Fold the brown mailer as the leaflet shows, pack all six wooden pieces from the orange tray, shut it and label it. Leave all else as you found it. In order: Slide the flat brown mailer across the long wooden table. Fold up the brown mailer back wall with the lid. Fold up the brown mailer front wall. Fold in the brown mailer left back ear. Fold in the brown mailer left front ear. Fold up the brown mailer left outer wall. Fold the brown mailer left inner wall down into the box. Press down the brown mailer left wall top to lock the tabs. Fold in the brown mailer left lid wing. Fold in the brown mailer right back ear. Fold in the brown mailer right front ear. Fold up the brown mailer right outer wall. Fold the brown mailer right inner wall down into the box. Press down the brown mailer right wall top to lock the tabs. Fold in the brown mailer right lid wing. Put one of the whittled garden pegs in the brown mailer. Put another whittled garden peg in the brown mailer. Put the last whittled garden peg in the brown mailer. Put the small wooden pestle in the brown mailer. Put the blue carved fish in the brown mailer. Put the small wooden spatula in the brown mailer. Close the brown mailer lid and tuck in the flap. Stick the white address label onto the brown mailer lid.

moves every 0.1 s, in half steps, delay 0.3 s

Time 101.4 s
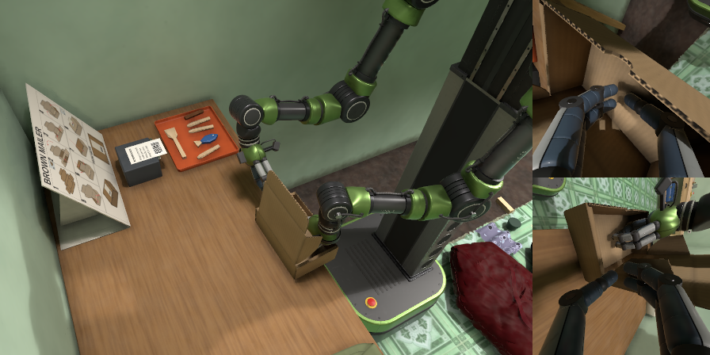C549 R513725437540558429529419450007t500486646i512513647m488508645e571694504 L533747417452581534566559453009t500513645i512487647m488486647e634697417

R489502466m500507502
R483502467m500506502
R482500476
R489500488
R504500512
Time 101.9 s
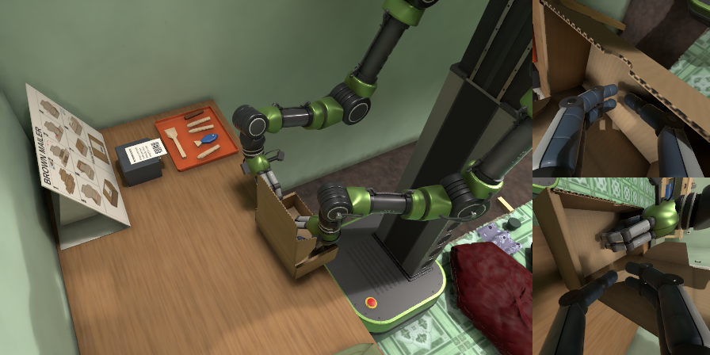C549 R514725428541558429529418450010t500486646i512514647m488513647e569693500 L533747417452581534566559453009t500513645i512487647m488486647e634697417

R528502541m500502501
R545502568
R549500586m500499500 Lt500530506
R540500578
R522500551m500498499
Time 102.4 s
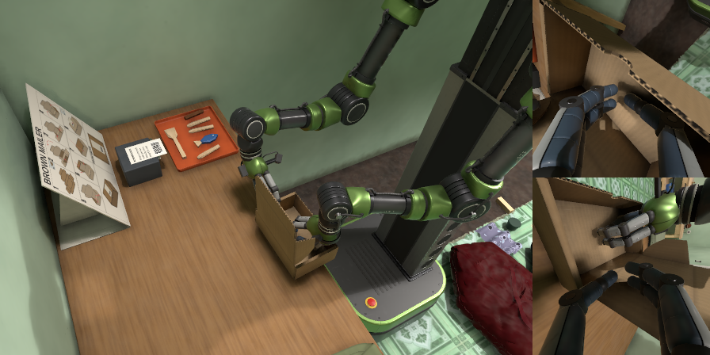C549 R514725429541558429529418450011t500486646i512514647m488516648e572694502 L533747417452581535566559453009t500513645i512487647m488486647e634697417

Rm500498499
Rm500498499
hold
hold
hold
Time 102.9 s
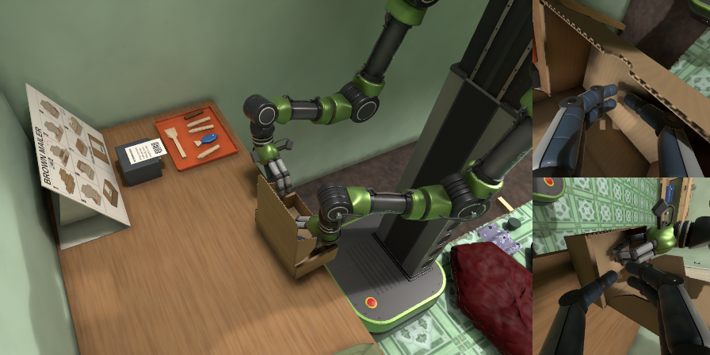C549 R521725441541558429529418450010t500486646i512514647m488514647e579696508 L533747417452581534565559453009t500513645i512487647m488486647e634697417

Rm500499500
R498502501
R497502502
hold
hold
hold
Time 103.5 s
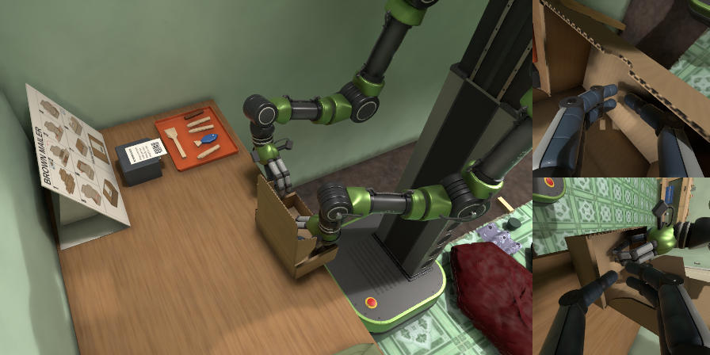C549 R521725441541558429529418450010t500486646i512514647m488513647e579696508 L533747417452581534566559453009t500513645i512487647m488486647e634697417

R495494536
R488486571499500498500
R467480594
R444476586498500501500 L502522503
R417478559500500500500 L502512503
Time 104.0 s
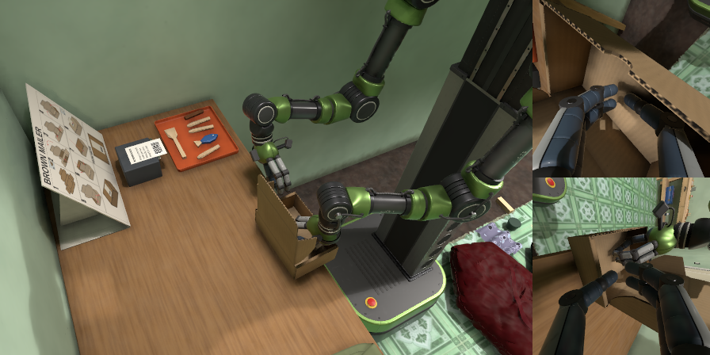C549 R520725445541558429529418450010t500486646i512514647m488513647e579696509 L533747417452581535565559453009t500513645i512487647m488486647e634697417

R397480532 L502502503t500530506
R385482513 L502492503500498497500
R386482504502498499500 L502488499500496497500
R420486502 L490494490500482497500
R457490502 L477502479499470498500t500520502
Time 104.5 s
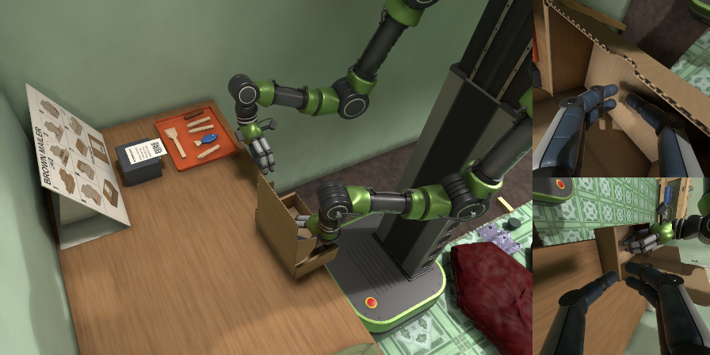C549 R504720457541557429529418451010t500486646i512514647m488513647e567693509 L533746417452581535566559453014t500518647i512487647m488486647e633697417

L464510472499460498500t500515501
L456514468500460500500t500510501
L451516467500468500500t500506501
L448514466500480500500t500504501
L449514468500490500500t500502501
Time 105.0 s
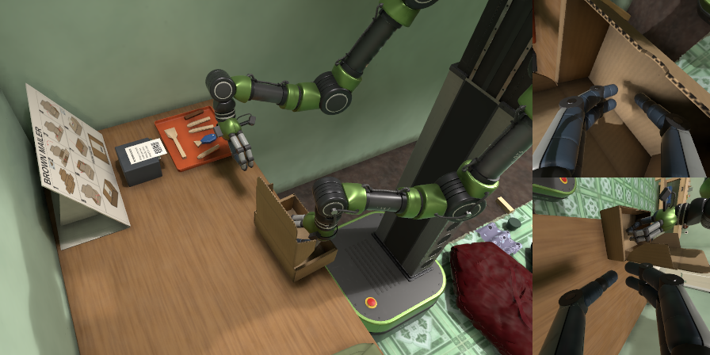C549 R494718458542557429529418451010t500486646i512514647m488513647e557689508 L528744414448582525574558466023t500527649i512487647m488486647e629696417

L453512470t500502501
L454508472t500501501
L457506472t500501501
L458506474t500501500
L465504476t500501500
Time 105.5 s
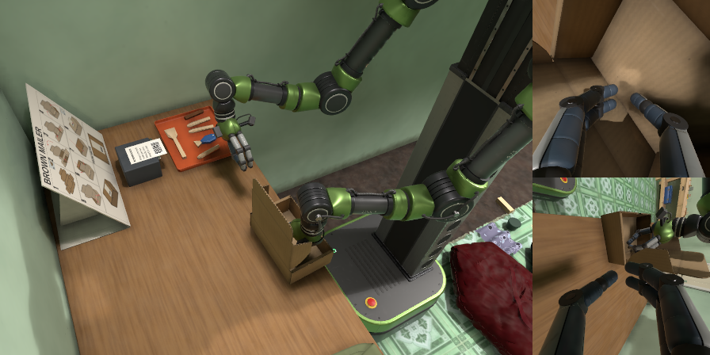C549 R493719458542557430529418450010t500486646i512514647m488513647e557689508 L518745408446582520577557473017t500520648i512487647m488487647e620694415

L483498487t500500499
L506488501501500502500t500499500
L536470511502506506500
L558452514504514509500t500497499
L572436507506524515500t500497499
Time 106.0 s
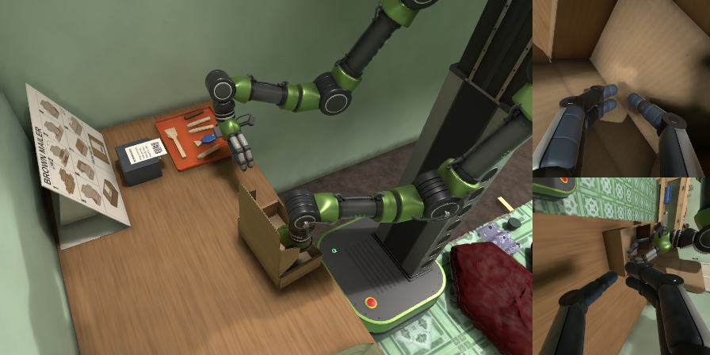C549 R493719458542557430529418450010t500486646i512514647m488513647e558689508 L512745404446582520577558473014t500518647i512487647m488487647e614692413

L576430496509532518500t500497499
L575430487511538522500
L573434478513542520500
L567450463513544518500
L564466448513546515500
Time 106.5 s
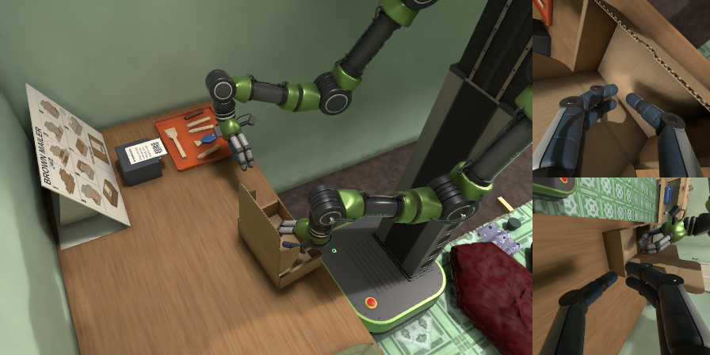C549 R493719458542557429529418450010t500486646i512514647m488513647e558689508 L525734405442575533566566465011t500515646i512487647m488487647e628696414

L560482436512546513500
L558488430512546513500
L557490426512546513500
L555492420511544512500
L550494403509534508500
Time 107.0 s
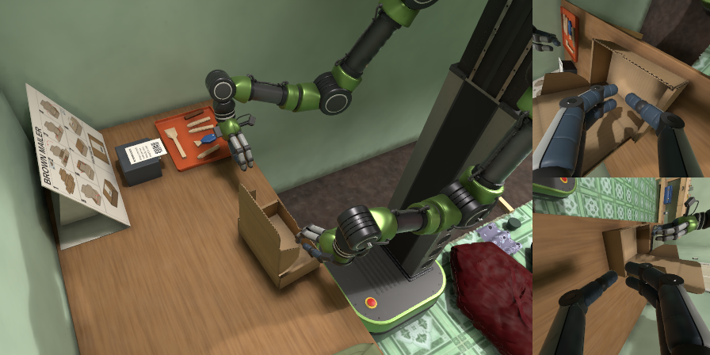C549 R493719458542557430529418450010t500486646i512514647m488513647e558689508 L537726396449565557545576454010t500514646i512487647m488487647e633697411

L543496386
L537498371502510503500
L532498372
L523498406
hold
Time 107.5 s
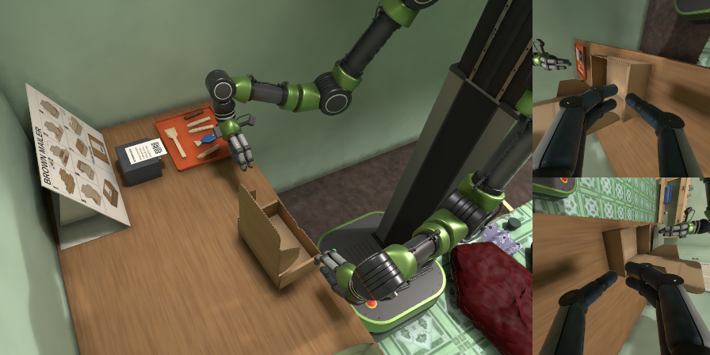C549 R493719458542557430529418450010t500486646i512514647m488513647e558689508 L547725376459558570530582451010t500514646i512487647m488487647e629694401

hold
hold
L501498502
hold
hold
